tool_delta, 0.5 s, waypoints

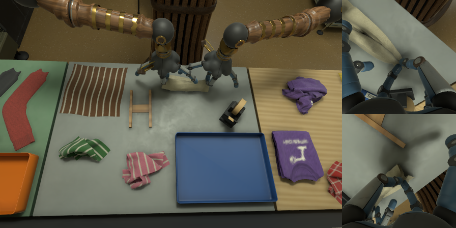R 28 747 481, 9 100 -2, 17 0 98, 0, tips 0 1 171, 139 0 161, 0 19 178, -140 0 160. L 231 749 483, -9 100 -2, 17 3 98, 0, tips 0 15 179, 140 0 161, 0 -1 169, -140 0 161. Base. Camera 800, 6 93 37, 100 -7 0

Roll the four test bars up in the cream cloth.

R500496495498500500500t500509493i501500499m500488494r500499500 L499497496498500500500t500494497i500500500m500511491r499500500 B500500500
